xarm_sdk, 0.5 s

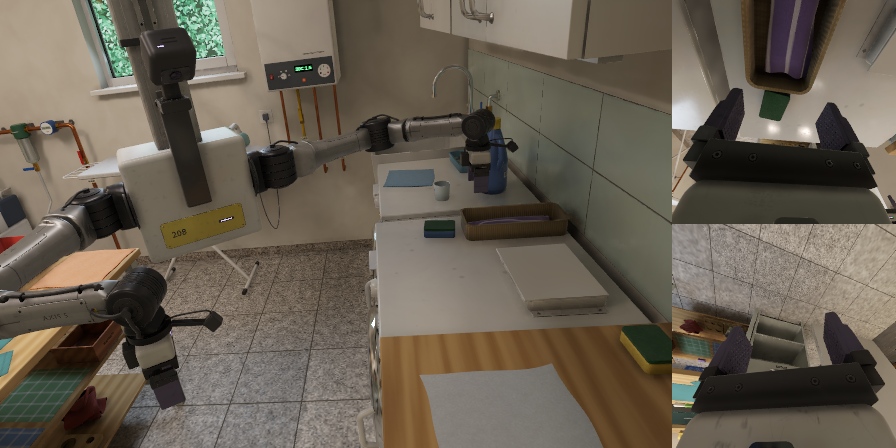R 510 -168 972, 0 -1 -100, 100 -2 0, 90. L 259 765 1017, 0 1 -100, 84 -55 0, 90. Base. Camera 1178 -103 1499, -83 36 -42, 45 89 -12
right.set_servo_cartesian([510.3, -167.8, 971.5, 179.8, 0.4, 89.1])
right.set_gripper_position(812)
left.set_servo_cartesian([259.4, 765.5, 1017.2, -180.0, -0.3, 56.9])
left.set_gripper_position(814)
base.move(0.0, 0.0, 0.0)

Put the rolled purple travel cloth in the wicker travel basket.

finish()
